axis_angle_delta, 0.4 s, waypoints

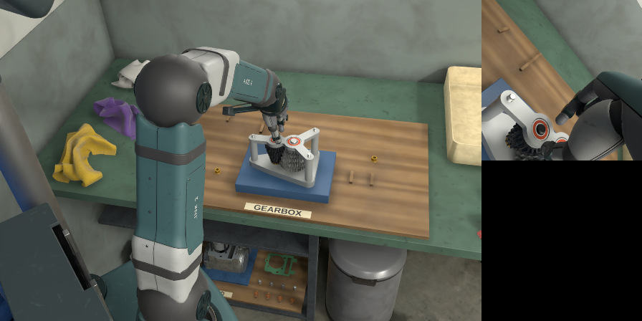R 491 294 150, 8 -9 -99, 74 68 0, 15, tips 15 27 124, 15 69 125, 6 44 64. Base. Camera -69 -478 930, 37 64 -67, 83 -55 -7

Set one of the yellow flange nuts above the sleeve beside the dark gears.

position: -1.5 1.8 1.0; rotation: 0.84 0.55 -0.02 2.1; gripper: 1.9; thumb: 0.0 -0.4 0.0; index: 0.0 0.1 0.0; middle: 0.0 0.0 0.7
base: 0.0 0.0 0.0
